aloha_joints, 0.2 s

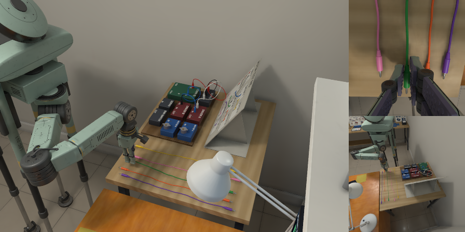R joints 53 96 -79 137 -79 93 72, 538 88 42, 1 0 -100, 22 -98 0, 9. Torso joints 581. Base. Camera 1243 -664 1059, -43 66 -61, 84 54 0
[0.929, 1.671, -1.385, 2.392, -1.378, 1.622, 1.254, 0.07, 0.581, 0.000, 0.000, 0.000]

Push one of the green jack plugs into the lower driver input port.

[0.879, 1.738, -1.252, 2.430, -1.298, 1.640, 1.371, 0.00, 0.581, 0.000, 0.000, 0.000]
